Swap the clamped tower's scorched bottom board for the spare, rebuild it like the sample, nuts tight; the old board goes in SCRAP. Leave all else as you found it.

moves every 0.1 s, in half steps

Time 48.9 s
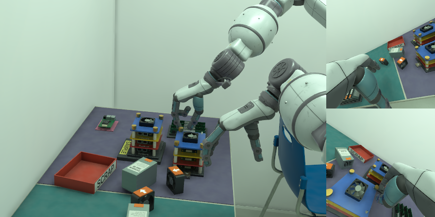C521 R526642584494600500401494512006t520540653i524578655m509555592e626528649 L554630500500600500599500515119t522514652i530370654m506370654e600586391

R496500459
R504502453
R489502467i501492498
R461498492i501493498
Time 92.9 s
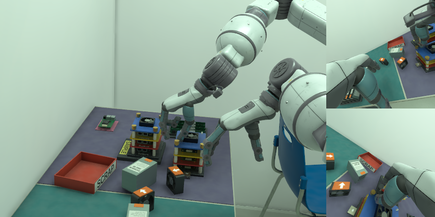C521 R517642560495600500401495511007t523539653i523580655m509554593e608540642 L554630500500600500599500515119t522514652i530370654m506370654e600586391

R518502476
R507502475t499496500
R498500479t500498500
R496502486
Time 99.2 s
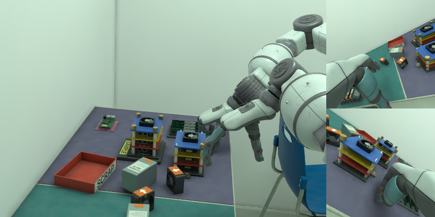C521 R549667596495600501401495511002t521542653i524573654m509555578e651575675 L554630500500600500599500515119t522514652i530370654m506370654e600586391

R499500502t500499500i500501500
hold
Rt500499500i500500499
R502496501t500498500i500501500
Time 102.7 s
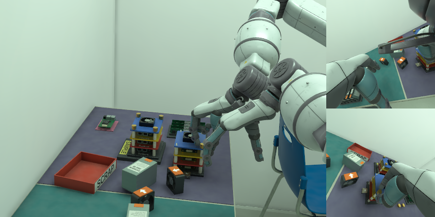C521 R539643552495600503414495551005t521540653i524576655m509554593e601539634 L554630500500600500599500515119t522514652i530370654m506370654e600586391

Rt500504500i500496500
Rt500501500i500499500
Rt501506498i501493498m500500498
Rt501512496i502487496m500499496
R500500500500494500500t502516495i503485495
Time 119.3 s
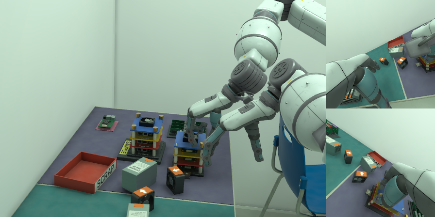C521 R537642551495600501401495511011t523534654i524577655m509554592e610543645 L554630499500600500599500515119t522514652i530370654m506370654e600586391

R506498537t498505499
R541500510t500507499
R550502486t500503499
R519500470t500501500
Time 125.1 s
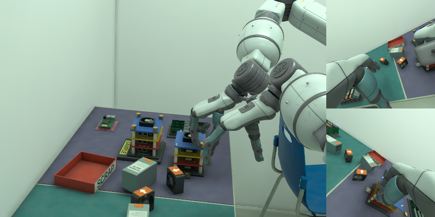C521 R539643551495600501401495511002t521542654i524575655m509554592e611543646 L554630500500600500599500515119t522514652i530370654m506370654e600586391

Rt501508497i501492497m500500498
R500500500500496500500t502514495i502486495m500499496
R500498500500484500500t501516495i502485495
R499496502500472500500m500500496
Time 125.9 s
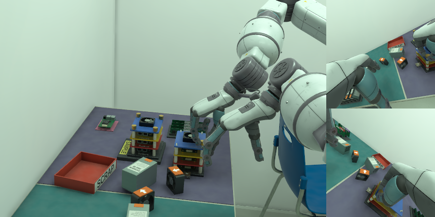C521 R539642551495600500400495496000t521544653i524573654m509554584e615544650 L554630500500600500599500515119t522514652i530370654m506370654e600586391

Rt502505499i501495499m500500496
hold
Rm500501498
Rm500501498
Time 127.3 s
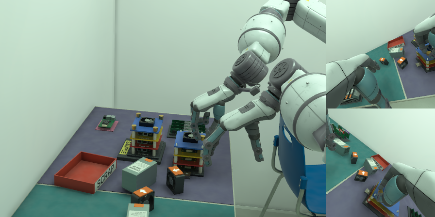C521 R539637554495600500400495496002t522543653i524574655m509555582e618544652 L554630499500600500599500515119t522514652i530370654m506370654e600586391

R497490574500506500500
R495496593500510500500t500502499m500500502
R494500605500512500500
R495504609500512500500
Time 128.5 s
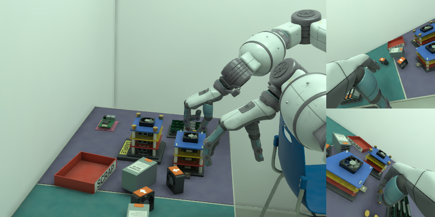C521 R536656598495600501401495511001t521543653i524574655m509555581e646570673 L554630500500600500599500515119t522514652i530370654m506370654e600586391

R500564500i500494498m500501498
R500550500
R502532501t501505499i500495499
R502518501t501503499i500497499m500499502
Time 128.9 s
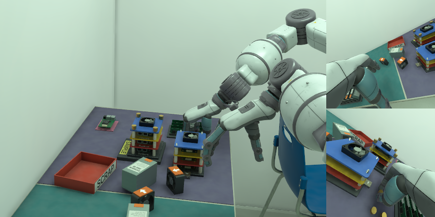C521 R536667598495600501401495511002t521543653i524574655m509556579e641569671 L554630500500600500599500515119t522514652i530370654m506370654e600586391

Ri500498499m500499504
R500502500m500499504
Rm500500504
hold
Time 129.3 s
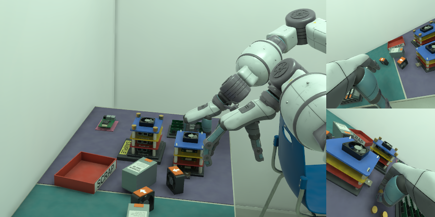C521 R537667598495600501401495511002t521543653i524575655m509555583e641569671 L554630500500600500599500515119t522514652i530370654m506370654e600586391

Rm500500501
Rt500501500i500499500m500500499
Rt500499500i500501500
hold
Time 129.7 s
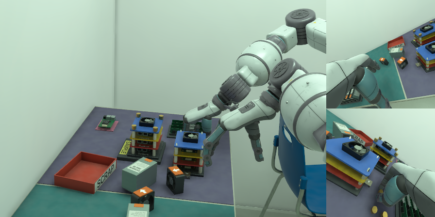C521 R536667598495600501401495511002t521543653i524576655m509555584e641569671 L554630500500600500599500515119t522514652i530370654m506370654e600586391

Rt500498500i500501500m500500499
Ri500501500
R500498500t500496500i499503500
R500494500t500490501i499507500m500500502
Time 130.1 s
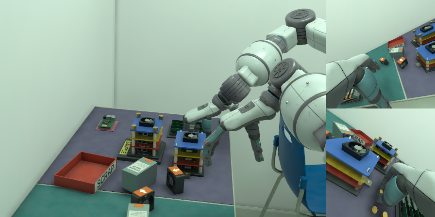C521 R536667598495600501401495511005t521541653i524577655m509555583e641569671 L554630500500600500599500515119t522514652i530370654m506370654e600586391

R500488500t500487500i499510500
R500480500t500487500i498511500m499500503
R500474500t500489500i498511500m499500503
R500470500t500489500i499511500m499500507
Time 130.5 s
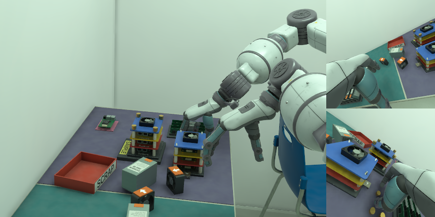C521 R536664598495600501401495511026t521526653i522590655m509555586e643569672 L554630500500600500599500515119t522514652i530370654m506370654e600586391

R499464498t500489500i499511500
R499458498t500489500i500511500m500499504
R500454500t500489500i500511500m500500502
R500454500t500489500i500511500
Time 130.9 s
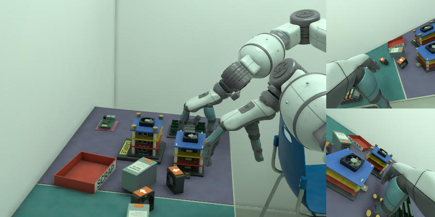C521 R536655598495600501401494511046t521513653i521604655m508554592e646569673 L554630500500600500599500515119t522514652i530370654m506370654e600586391

R500452500t500489500i500511500
R498454499t500489500i500511500
R499458496t500488500i500511500
R499464489t500488500i500510499
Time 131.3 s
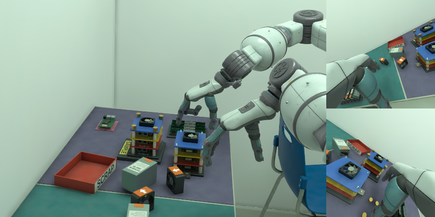C521 R536645598494600501401494511069t521498653i521620655m508555593e648569674 L554630500500600500599500515119t522514652i530370654m506370654e600586391

R496468484t501489499i501509498
R494472477t501492498
R493476469
R492480458499500498500
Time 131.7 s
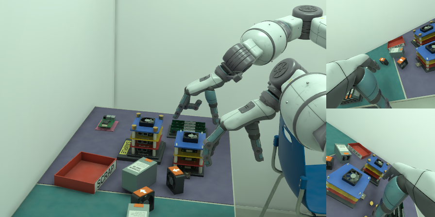C521 R535639593495600501401495511084t522487652i522629653m508555593e645564672 L554630500500600500599500515119t522514652i530370654m506370654e600586391

R491484453e456458472
R490490449501500498500i500501500e454458472
R488494448501500498500e450458466
R488494448499500498500
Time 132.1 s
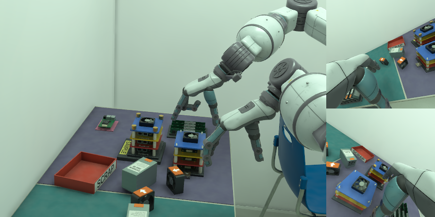C521 R533636582496600501401496511086t522486651i522629653m508555593e635554665 L554630500500600500599500515119t522514652i530370654m506370654e600586391

R491498452499500498500
R492500456499500498500
R491502460
R492506464
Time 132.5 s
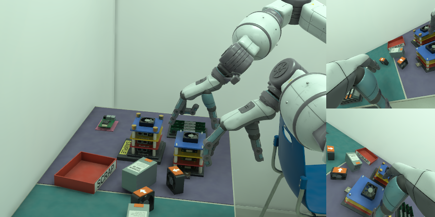C521 R532636574498600500401498511086t522486651i522630653m508555593e626547658 L554630500500600500599500515119t522514652i530370654m506370654e600586391

R495510469
R495512475500500500500
R497516482
R497518489
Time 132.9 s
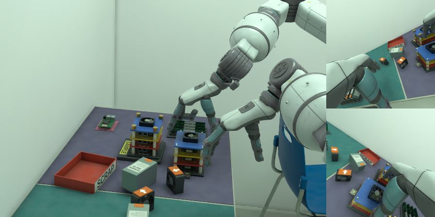C521 R531639567498600500401498511086t522486651i522630653m508555593e620545654 L554630500500600500599500515119t522514652i530370654m506370654e600586391

R499522496
R500526500
R500528500
R500526500
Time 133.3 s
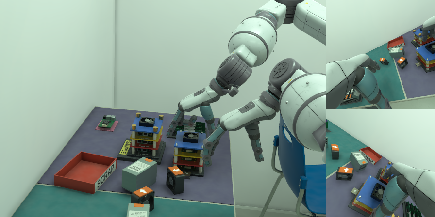C521 R530644566498600500401498511086t522486651i522630653m508555593e618546653 L554630500500600500599500515119t522514652i530370654m506370654e600586391

R500522500
R500516500
R500514500
R500510500
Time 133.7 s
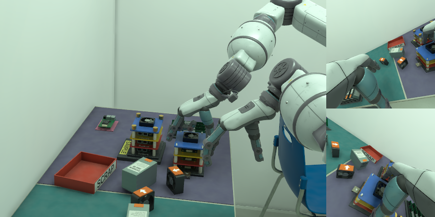C521 R530648566498600500401498511086t522486651i522630653m508555593e616547652 L554630500500600500599500515119t522514652i530370654m506370654e600586391

R500508500
hold
hold
R500500500
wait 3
Rt499507502i499493502
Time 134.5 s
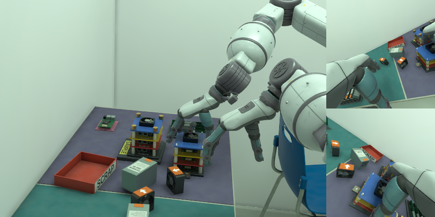C521 R530649566498600500401498511086t522486651i522630653m508555593e616548652 L554630500500600500599500515119t522514652i530370654m506370654e600586391

Rt499511502i499489502
Rt500514501i500487501
Rt500513500i500489500
Rt500502500i500499500
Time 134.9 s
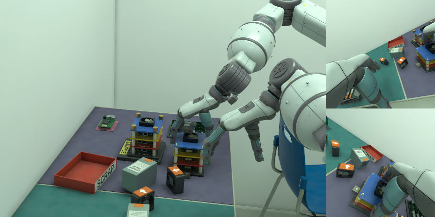C521 R530650566498600500401498511063t521501653i521615654m508555593e616548652 L554630500500600500599500515119t522514652i530370654m506370654e600586391

Rt500509501i500491501m500500498
Rt501520501i502479501m500499496
Rt501529500i502471500
Rm501500496
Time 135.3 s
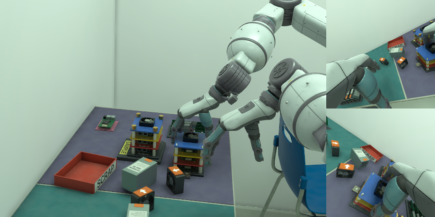C521 R530650566498600500401498511059t522503654i522612655m508554589e616548652 L554630500500600500599500515119t522514652i530370654m506370654e600586391

Rt501530499i502471499m501500496
Rm500500496
Rm500500496
hold
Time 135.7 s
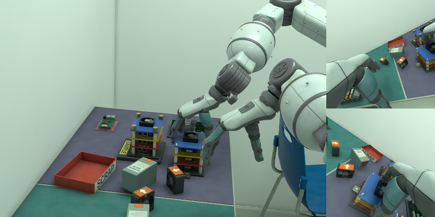C521 R530650566498600500401498511059t522503654i522611655m509554584e616548652 L554630500500600500599500515119t522514652i530370654m506370654e600586391

Rm500500496
R500494500
R500486500m500501497
R502472501
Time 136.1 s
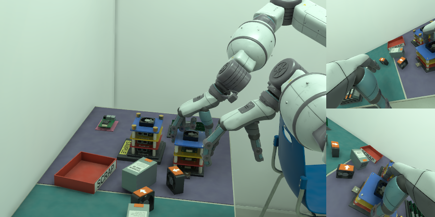C521 R530648566498600500401498511059t522503654i522611655m509555580e616547652 L554630500500600500599500515119t522514652i530370654m506370654e600586391

R502462501
R500454500
R501452498
R501466498e511492505
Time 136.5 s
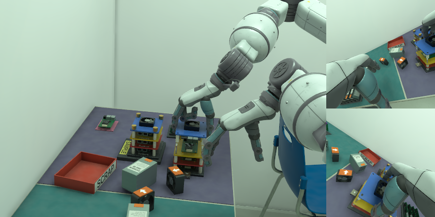C521 R530638566498600500401498511059t522503654i522611655m509555580e620544653 L554630500500600500599500515119t522514652i530370654m506370654e600586391

R500486500501500498500e503502503
Re500502500
hold
hold
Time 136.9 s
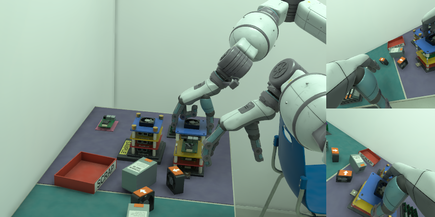C521 R530638566499600500401499511059t522503654i522611655m509555580e620544654 L554630500500600500599500515119t522514652i530370654m506370654e600586391

R496484505
R489468516
R476464537
R462474558
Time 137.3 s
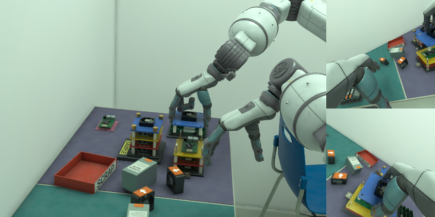C521 R527632572499600500401499511059t522503654i522611655m509555579e623544655 L554630499500600500599500515119t522514652i530370654m506370654e600586391

R450484577
R443494585
R440498589
R440500589
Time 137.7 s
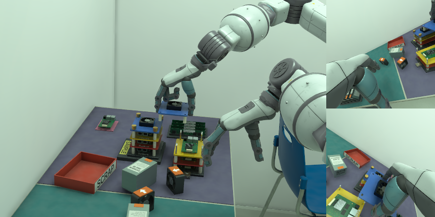C521 R516630587499600500401499511059t522503654i522611655m509555580e627547659 L554630500500600500599500515119t522514652i530370654m506370654e600586391

R442502589
R442502589
R440500589e498518506
R440500589
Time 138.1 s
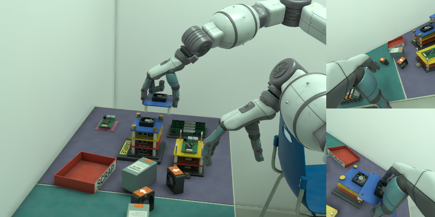C521 R502630609499600500401499511059t522503654i522611655m509555579e628550661 L554630500500600500599500515119t522514652i530370654m506370654e600586391

R440504591
R442506589
R447514580
R454526570
